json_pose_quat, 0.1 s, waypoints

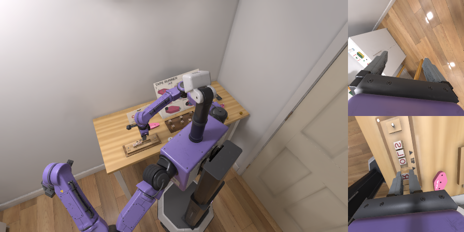R 419 49 90, 4 3 -100, 92 -40 2, 19. L 359 589 285, 26 31 -91, -88 -32 -36, 94. Base. Camera -181 445 1142, 42 -50 -76, -73 -68 4
{"right": {"position": [0.419, 0.049, 0.090], "rotation": [0.004, -0.836, -0.548, -0.024], "gripper": 0.019}, "left": {"position": [0.359, 0.589, 0.285], "rotation": [0.206, -0.812, 0.545, -0.023], "gripper": 0.094}, "base": [0.000, 0.000, 0.000]}

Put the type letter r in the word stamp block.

{"right": {"position": [0.418, 0.051, 0.064], "rotation": [0.001, -0.825, -0.564, 0.000], "gripper": 0.000}, "left": {"position": [0.359, 0.588, 0.285], "rotation": [0.202, -0.813, 0.546, -0.026]}, "base": [0.000, 0.000, -0.001]}
